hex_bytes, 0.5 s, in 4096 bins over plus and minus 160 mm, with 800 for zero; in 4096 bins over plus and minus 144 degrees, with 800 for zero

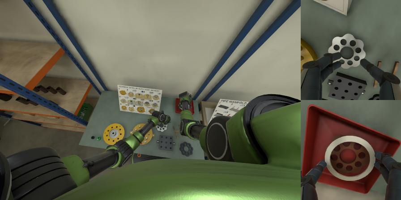R 361 965 480, 0 100 0, -95 0 -31, 106, tips 0 -64 145, 12 59 146, -12 59 147. L 122 940 278, -2 100 0, 99 2 15, 42, tips 0 30 145, 12 -29 146, -12 -29 146. Base. Head -11 60. Camera 1827, 0 87 50, 100 0 0

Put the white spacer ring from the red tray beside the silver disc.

6E1C016D88037FF77A46C80080080080080080080080080093A26571F7FC7FB729AAE800800800800800800800800800800800800800800
